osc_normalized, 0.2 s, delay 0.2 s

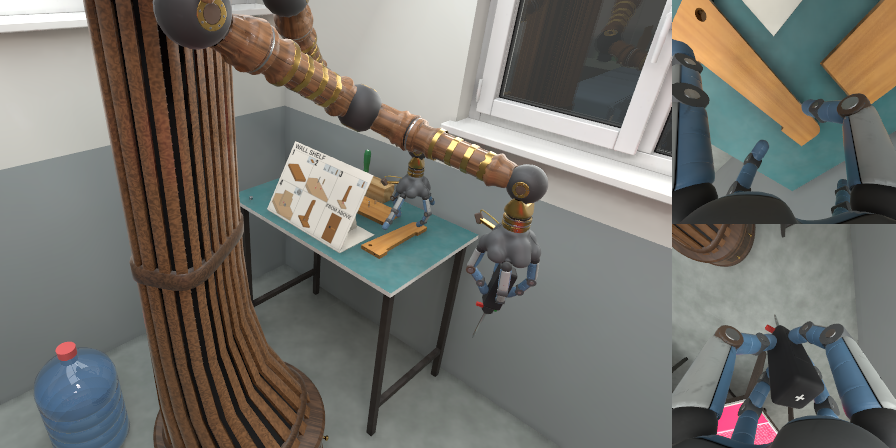R 717 -63 268, 0 0 -100, 99 -10 0, 34, tips 0 -28 176, 30 -8 178, 12 26 176, -22 9 175. L 463 579 77, -1 0 -100, -85 53 0, 76, tips 0 48 179, 140 0 163, 0 -48 179, -146 0 157. Base. Camera 523 -1042 964, -18 85 -50, 97 23 5

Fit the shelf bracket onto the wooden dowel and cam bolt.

[0.000, 0.000, 0.000, 0.000, 0.000, 0.000, 0.80, 0.000, 0.000, 0.000, 0.000, 0.000, 0.000, 0.000, 0.000, 0.000, 0.000, 0.000, 0.000, -0.010, -0.002, -0.069, 0.000, 0.000, 0.000, 0.22, 0.000, 0.000, 0.000, 0.000, 0.000, 0.000, 0.000, 0.000, 0.000, 0.000, 0.000, 0.000, 0.000, 0.000, 0.000]
